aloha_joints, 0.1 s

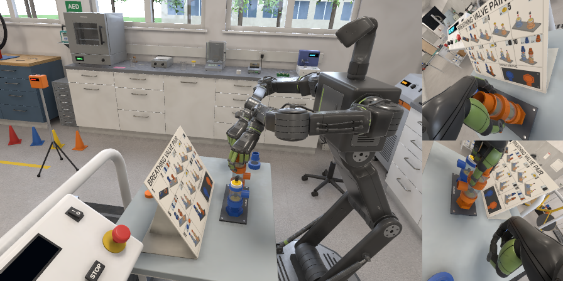R joints 68 57 -84 124 -127 54 -146, 424 -139 108, 1 0 -100, 77 64 0, 0, tips 18 42 103, 19 52 106, 7 45 62, -10 43 56, -22 42 51. L joints 92 14 -104 107 62 -103 134, 450 52 143, 0 1 -100, -75 -66 -1, 53, tips 15 -11 125, 24 -80 126, 6 -79 125, -10 -40 67, -22 -39 60. Torso joints 463. Base. Camera 648 983 692, -8 -90 -43, -100 8 3
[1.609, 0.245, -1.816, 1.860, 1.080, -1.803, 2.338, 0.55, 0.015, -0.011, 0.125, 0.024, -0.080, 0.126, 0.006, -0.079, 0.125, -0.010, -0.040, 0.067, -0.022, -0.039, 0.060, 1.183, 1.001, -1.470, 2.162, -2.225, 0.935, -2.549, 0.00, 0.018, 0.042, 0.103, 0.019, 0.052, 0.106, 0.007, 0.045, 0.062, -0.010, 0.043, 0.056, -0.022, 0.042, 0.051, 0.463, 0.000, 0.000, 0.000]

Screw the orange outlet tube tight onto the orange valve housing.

[1.660, 0.287, -1.866, 1.925, 1.050, -1.692, 2.235, 0.38, 0.016, -0.026, 0.123, 0.023, -0.073, 0.125, 0.006, -0.073, 0.123, -0.010, -0.040, 0.064, -0.021, -0.039, 0.057, 1.189, 1.001, -1.467, 2.165, -2.219, 0.941, -2.549, 0.00, 0.018, 0.041, 0.102, 0.020, 0.052, 0.105, 0.007, 0.046, 0.060, -0.010, 0.044, 0.054, -0.022, 0.042, 0.050, 0.460, 0.000, 0.000, 0.000]
